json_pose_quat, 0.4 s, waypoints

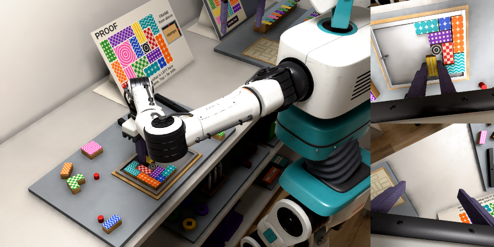R 498 -82 263, 1 1 -100, 26 97 1, 128. L 339 445 49, 0 0 -100, -29 96 0, 23. Base. Camera -518 945 992, 61 -47 -63, -61 -79 0
{"right": {"position": [0.498, -0.082, 0.263], "rotation": [0.006, 0.132, 0.991, 0.004], "gripper": 0.128}, "left": {"position": [0.339, 0.445, 0.049], "rotation": [0.000, 0.145, -0.989, 0.000], "gripper": 0.023}, "base": [0.000, 0.000, 0.000]}

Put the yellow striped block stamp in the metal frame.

{"left": {"position": [0.338, 0.445, 0.049], "rotation": [0.000, 0.145, -0.989, -0.006], "gripper": 0.038}}
